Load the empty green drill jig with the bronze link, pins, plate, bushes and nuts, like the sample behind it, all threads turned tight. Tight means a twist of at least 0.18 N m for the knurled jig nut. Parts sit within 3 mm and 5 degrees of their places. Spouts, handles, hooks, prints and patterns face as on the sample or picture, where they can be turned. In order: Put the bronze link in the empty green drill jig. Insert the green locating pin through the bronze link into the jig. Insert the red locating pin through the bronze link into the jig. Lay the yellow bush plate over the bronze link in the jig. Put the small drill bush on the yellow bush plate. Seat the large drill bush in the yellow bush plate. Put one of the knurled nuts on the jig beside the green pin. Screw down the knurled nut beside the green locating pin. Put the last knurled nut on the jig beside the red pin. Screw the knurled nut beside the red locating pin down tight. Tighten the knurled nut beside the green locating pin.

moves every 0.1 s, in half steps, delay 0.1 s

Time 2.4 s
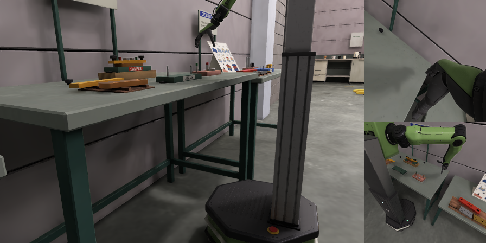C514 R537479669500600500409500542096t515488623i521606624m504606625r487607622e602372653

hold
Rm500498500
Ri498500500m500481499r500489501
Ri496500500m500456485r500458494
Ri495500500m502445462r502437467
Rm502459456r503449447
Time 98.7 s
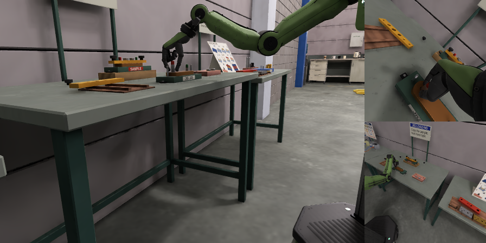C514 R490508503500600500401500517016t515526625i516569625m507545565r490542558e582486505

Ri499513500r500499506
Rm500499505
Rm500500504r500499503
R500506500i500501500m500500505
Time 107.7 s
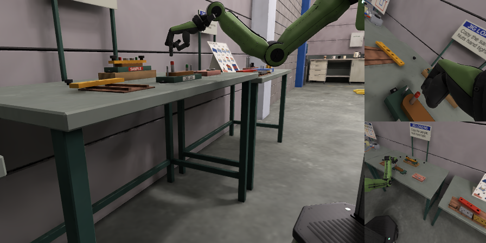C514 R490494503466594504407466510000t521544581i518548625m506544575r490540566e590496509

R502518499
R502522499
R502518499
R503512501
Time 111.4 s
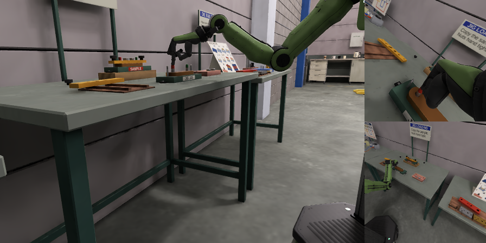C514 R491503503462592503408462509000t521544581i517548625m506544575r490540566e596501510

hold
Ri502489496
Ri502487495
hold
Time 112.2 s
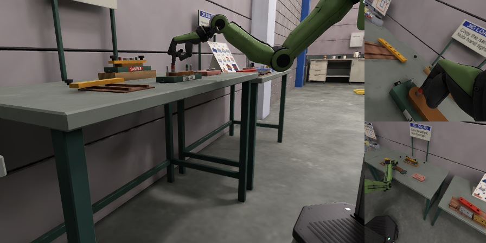C514 R491503503462592503408461509000t521544581i517548625m506544575r490540566e596502510

R502556506
R502560506
R502564506
R500568506
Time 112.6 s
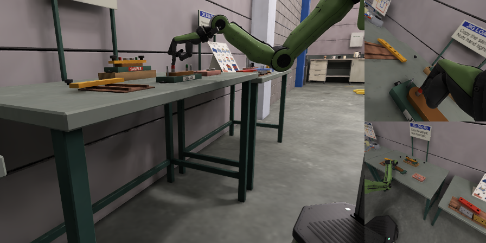C514 R491503503461592503408461509000t521544581i517549625m506544575r490540566e596502510

hold
hold
Ri502488495
hold
Ri502487494
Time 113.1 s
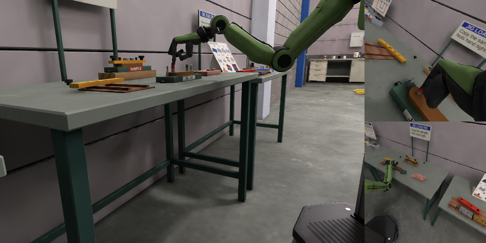C514 R491503503460592503409460509000t521544581i517550625m506544575r490540566e597502510

Ri503485493
Ri503485494
R496558508i503485493
R495548506i503484493
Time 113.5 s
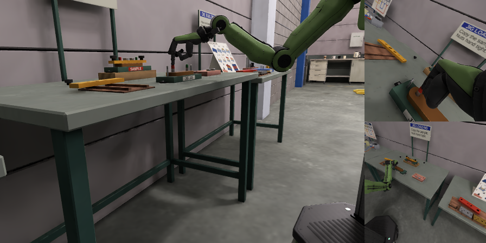C514 R492503503460592503409460509000t521544581i518552626m506544575r490540566e596502510

R494530502
R496512499i502482491
R496490501i504482492
R498468501
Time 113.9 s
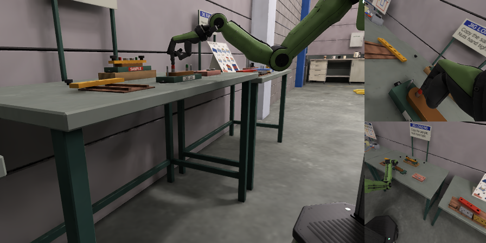C514 R491502503464593503407464509000t521544581i518544623m506544575r490540566e595501510

R497440499500502500500i499502502
R499436498i499506503
R500450500i499508503
R500470500i499507502
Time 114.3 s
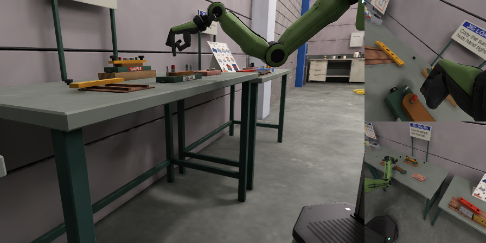C514 R490492503466594504407466510000t521543581i518541622m506544575r490540566e590496509

R500488500i499506502
hold
hold
Ri500502501
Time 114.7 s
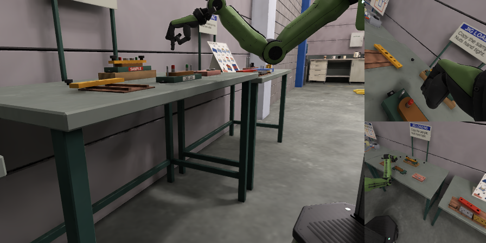C514 R490488503466594504407466510000t521543581i518546624m506544575r490540566e588494509

hold
R500502500
R500504500
hold
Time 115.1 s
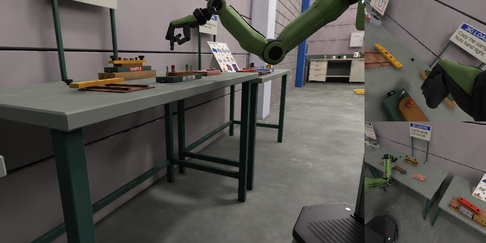C514 R490488503466594504407466510000t521544581i518547624m506544575r490540566e588494509

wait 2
Rt500501502i499504501
Rt499498520i498519504
Rt497479539i497540503
Rt495455539i498550499
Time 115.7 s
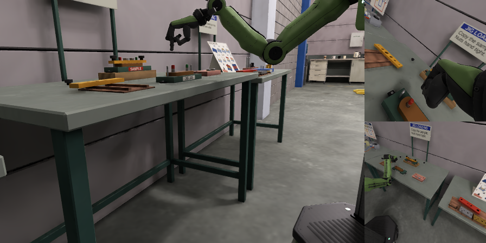C514 R490489503466594504407466510000t521544586i517552626m506544575r490540566e589494509

Rt496451523i500541495
Rt497465506i500525495
Rt499482498
Rt499492498
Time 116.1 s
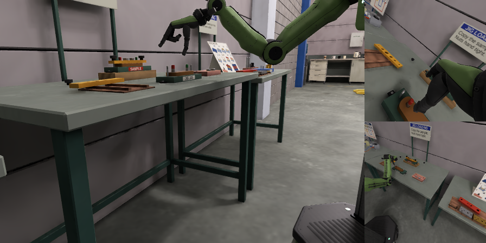C514 R490489503466594504407466510061t516495625i515600626m506544575r490540566e589494509

hold
R499500503497502499500t500511501i500492501
R495500506495504497500t500517501i500489501
R492500513492510494500i500488501
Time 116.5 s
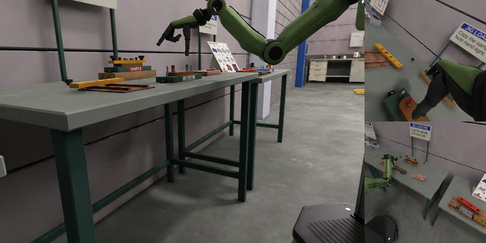C514 R490489503466594504407466511068t515490623i515603624m506544575r490540566e588494509

R486500523487516492500t500512500i500487500
R479500534480524490500i500487500
R475502541475530487500t500503500i500495500
R473502542474532485500t500508500i500497500m500500499r500500499
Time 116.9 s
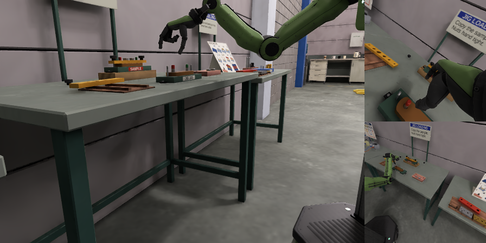C514 R487489508472596498407473525041t515509624i515585625m506544575r490540566e585490511

R472500544474534485500t500502500i500497500r501500500
R474500544475532487500t500502500i500496500r500500499
R478502538480528490500t500507500i500490500m500500498r500500498
R484502530485522492500t500502500i500498500m500500501r499500500
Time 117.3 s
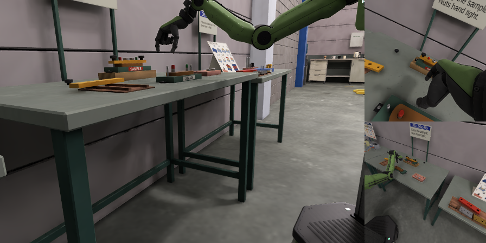C514 R482489516481597484415491551035t515512624i515581625m506544574r490540566e578479513

R491500519490516495500t500499500i500502500m500500501r500500501
R495500510495508497500
R499500504497504499500t500498500i500502500
hold
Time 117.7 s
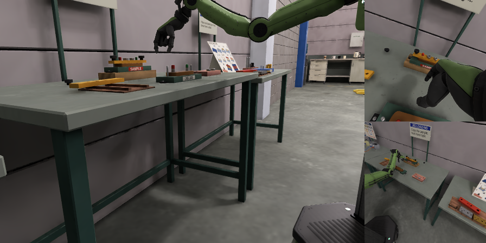C514 R479490521483596478421500561033t515514624i515580625m506544574r490540566e576472514

hold
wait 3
R500498500
hold
hold
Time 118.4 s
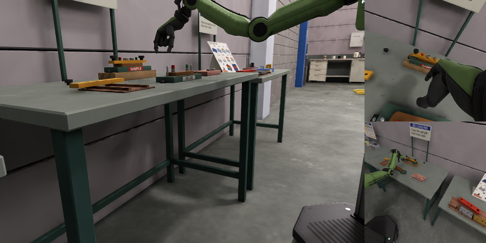C514 R479490521483596478422500562034t515513624i515580625m506544574r490540566e576472514

hold
B503500503
B513500513
B528501528
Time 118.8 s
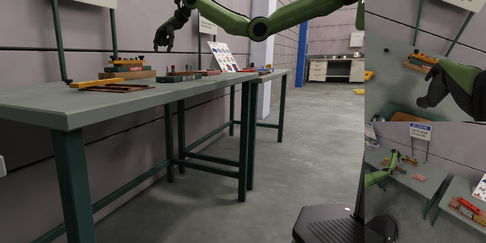C514 R478489520483596478421500562034t515513624i515580625m506544574r490540566e575472514

R492506494 B543502544
R489508491501498498500 B553503553
B557503556
B556503554
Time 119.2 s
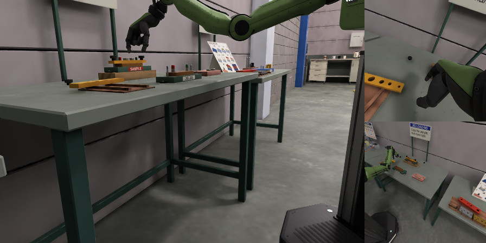C514 R453490488486596476413500550034t515513624i515580625m506544574r490540566e553472498

B550502548
B539501537
B525501524
R504496504 B509500511
